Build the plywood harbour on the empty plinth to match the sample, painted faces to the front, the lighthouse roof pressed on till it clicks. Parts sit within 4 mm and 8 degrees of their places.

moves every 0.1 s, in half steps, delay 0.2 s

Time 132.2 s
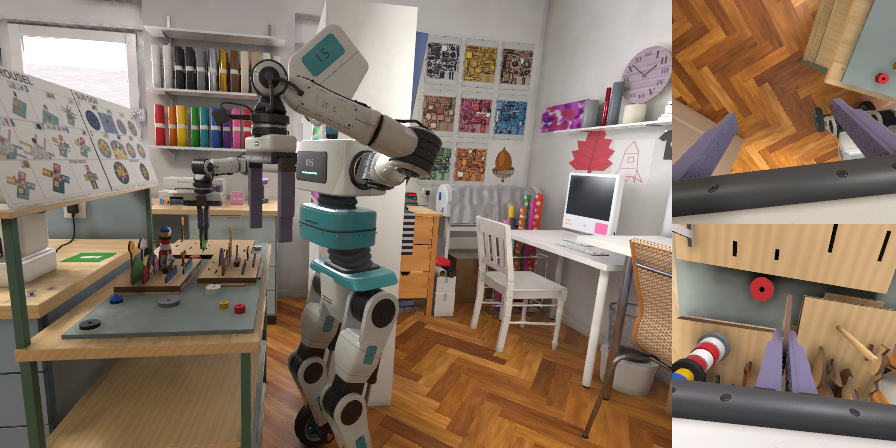C510 R382575583500600500599500514005e403506655 L469533418500600500447500585128e537492433

R554490405
R552490404
R551496406
R547514412
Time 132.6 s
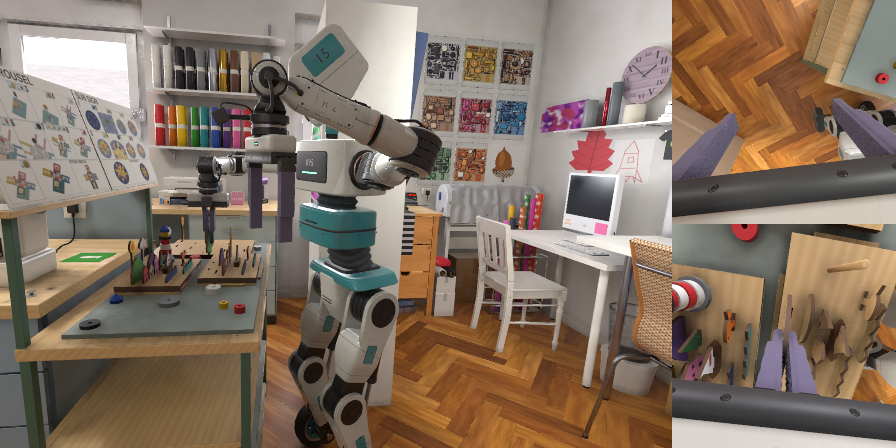C510 R394573562500600501599500514005e394506637 L469533418500600500447500585128e537492433

R541532423e485510417
R529540450
R513538476
R505524493
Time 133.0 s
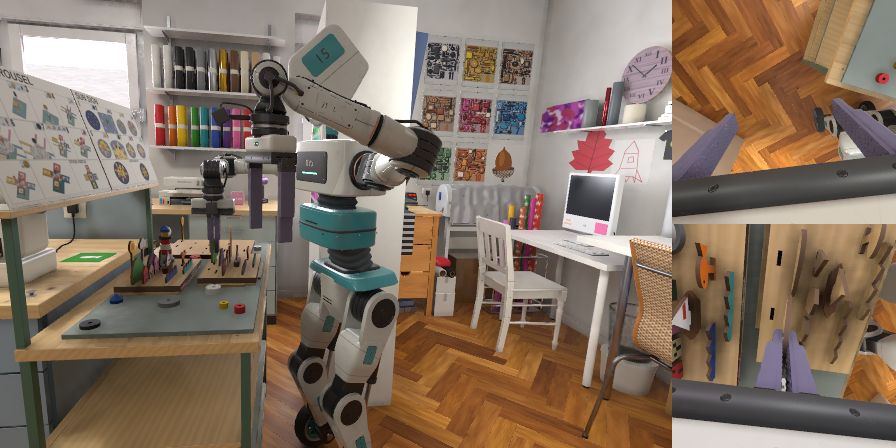C510 R403578546500600501599500514005e390508619 L469533418500600500447500585128e537493433

hold
hold
R498504500
R498510500
